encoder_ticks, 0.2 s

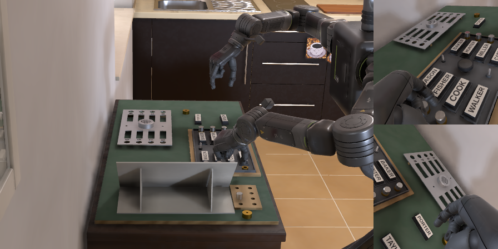R joints 87 83 -82 126 78 -57 21, 407 -297 144, 1 0 -100, 90 43 1, 35, tips 15 12 125, 15 81 126, 6 44 74, -10 40 66, -21 39 59. L joints 74 63 -87 116 92 -37 16, 402 133 60, -24 -37 -90, -80 60 -4, 25, tips 15 -19 124, 15 -74 125, 7 -43 74, -10 -40 65, -22 -39 59. Torso joints 282. Base. Camera 607 1761 804, -4 -93 -37, -100 3 3
3033,2995,1119,3482,2937,1402,2286,35,15,12,125,15,81,126,6,44,74,-10,40,66,-21,39,59,2886,2767,1056,3364,3092,1629,2227,25,15,-19,124,15,-74,125,7,-43,74,-10,-40,65,-22,-39,59,282,0,0,2048

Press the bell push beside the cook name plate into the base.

3032,2995,1119,3482,2937,1402,2286,35,15,12,125,15,81,126,6,44,74,-10,40,66,-21,39,59,2929,2768,1033,3461,2844,1548,2409,25,15,-18,124,15,-74,125,7,-43,74,-10,-40,65,-22,-39,59,282,0,0,2048
